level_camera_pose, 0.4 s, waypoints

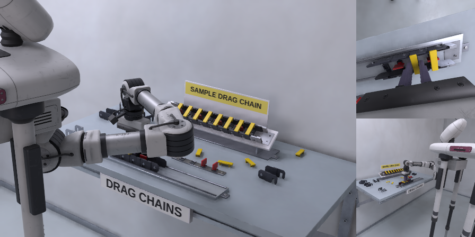R -129 774 1651, 0 100 0, -81 0 59, 19. Base. Camera 1674, 1 37 93, 100 -4 0
R468693663500600500419500559019 B500500500

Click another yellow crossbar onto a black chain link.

R468693663500600500419500559028
